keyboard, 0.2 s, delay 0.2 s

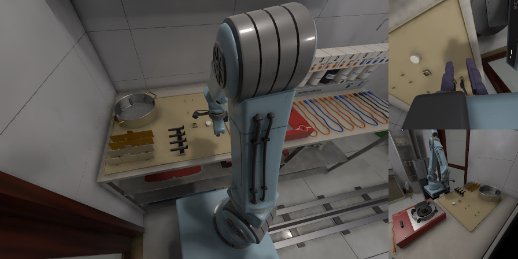R 106 505 417, 13 99 -3, 2 -3 -100, 23. Base. Head -12 51. Camera 648, 0 77 64, 100 0 0

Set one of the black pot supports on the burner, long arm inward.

> a43 f4 s12 q3 j2
